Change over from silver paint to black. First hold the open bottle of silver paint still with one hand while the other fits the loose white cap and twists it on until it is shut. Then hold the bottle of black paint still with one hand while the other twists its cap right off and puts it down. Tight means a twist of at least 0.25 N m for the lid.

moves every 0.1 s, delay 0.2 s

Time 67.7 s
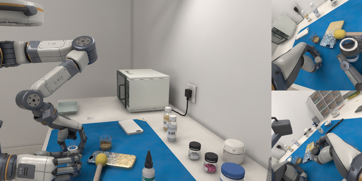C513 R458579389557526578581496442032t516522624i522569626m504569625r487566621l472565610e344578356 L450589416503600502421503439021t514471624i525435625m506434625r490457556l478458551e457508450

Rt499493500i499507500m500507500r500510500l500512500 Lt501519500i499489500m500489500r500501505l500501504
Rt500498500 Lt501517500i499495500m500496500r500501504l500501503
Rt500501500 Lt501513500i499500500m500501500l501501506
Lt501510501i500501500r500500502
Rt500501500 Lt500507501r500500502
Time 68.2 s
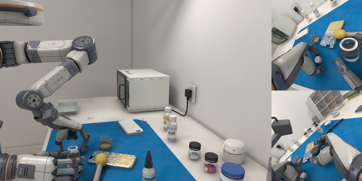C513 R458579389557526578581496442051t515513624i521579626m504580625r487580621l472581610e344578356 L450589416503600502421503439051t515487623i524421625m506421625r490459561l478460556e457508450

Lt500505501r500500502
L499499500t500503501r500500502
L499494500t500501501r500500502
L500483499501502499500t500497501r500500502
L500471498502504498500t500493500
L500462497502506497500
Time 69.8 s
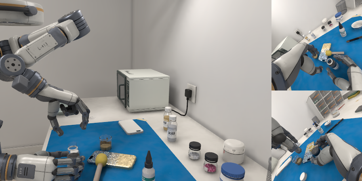C513 R458579389557526578581496442050t515514624i521579626m504580625r487580621l472581610e344578356 L457561393516598507410517461047t515484624i524422625m506422625r490459565l479461559e451488434

hold
hold
hold
hold
R498500496 L499508501t500496500i500505500m500505500
R494500491 L498515501
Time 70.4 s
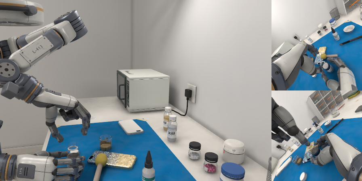C513 R458579389557526578581496442050t515514624i521579626m504580625r487580621l472581610e344578356 L458561389520598507408521466047t515484624i524422625m506422625r490459565l479461559e451488432

R490499485 L498517500m500505500
R486498481 L500514500t500496500i500504500m500505500
R484494479 L500509500i500504500m500505500
R484490478 L500503500t500497500i500504500m500505500
R485485478 Lt500497500i500504500m500505500
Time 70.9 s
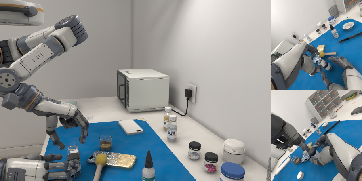C513 R454578383557526578581496442050t515514624i521579626m504580625r487580621l472581610e340576349 L457568389519598507408521466038t515480624i524427625m506428625r490459565l479461559e451493430

R486484480 Lt500497500i500504500m500505500
R489486484 Lt500496500i500504500m500505500
R492491489 Lt500496500i500504500m500505500
R496495494 Lt500496500i500504500m500505500
L500499500t500496500i500504500m500505500
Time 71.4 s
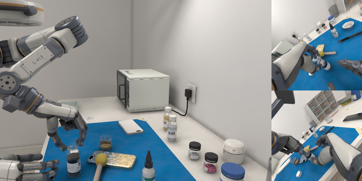C513 R446571372557526578581496442050t515514624i521579626m504580625r487580621l472581610e332571339 L457569389520598507408521466026t515475624i524434625m506436625r490459566l479461559e451493429

L500494500500502500500t500496500i500504500m500505500
L500486500500503500500t500501500i500505500m500501500
L501473501500504500500i500505500e496480512
L503462503500504500500i500505500m500498500
L508459507500503500500i500505500
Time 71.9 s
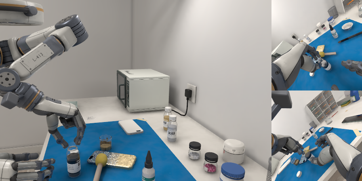C513 R445570370557526578581496442050t515514624i521579626m504580625r487580621l472581610e331570337 L457566389520598507408521468015t515471624i524440625m506442626r490459566l479461559e451491431

L516463512500503500500i500505500
L527474519500504500500i500505500
L536485526500504500500t500492499i499502499m500504499
L542491530500504500500t500494500i500502500m500505500e497502548
L542493531500503500500t500495500i500501500m500505500
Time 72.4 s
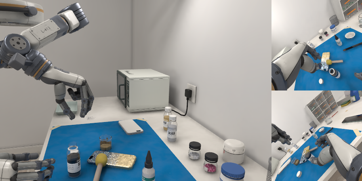C513 R445570370557526578581496442050t515514624i521579626m504580625r487580621l472581610e331570337 L467546396520598505405521475014t515473624i524448626m506440626r490459566l479461559e450481453

L543493531500503500500t500497500m500505500
L543494531500504500500t500496501m500505500
L543494531500504499500t500496500e494520536
L543493531500503499500t500495500
L543494531501503500500t500494500
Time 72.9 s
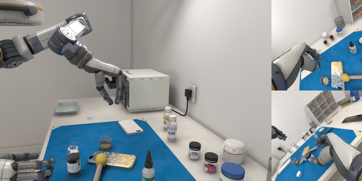C513 R445570370557526578581496442050t515514624i521579626m504580625r487580621l472581610e331570337 L488543411519598504404520481003t515466624i524449625m506447625r490459566l479461559e447486472

L542494531501504499500
L542494531500504499500t500495500
L543494531500504499500t500493497i499504499m500504498
L544495531500503499500t501487495i498507498m499506497r500500497l500500498
L544498531500503500500l501500497
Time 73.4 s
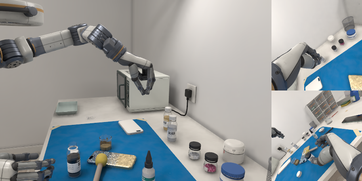C513 R445570370557526578581496442050t515514624i521579626m504580625r487580621l472581610e331570337 L512539427520598503403520488000t515460625i524449626m506449626r490459566l479461559e444494484

L543499530500504500500t500496499i499502499m500502499r500500497
L543500530500504499500t500498499m500501499r500500497l501499497
L543501530500504499500r500500497
L540504527500504499500r500499498l500499499
L532512521500503499500t501495499r500499500
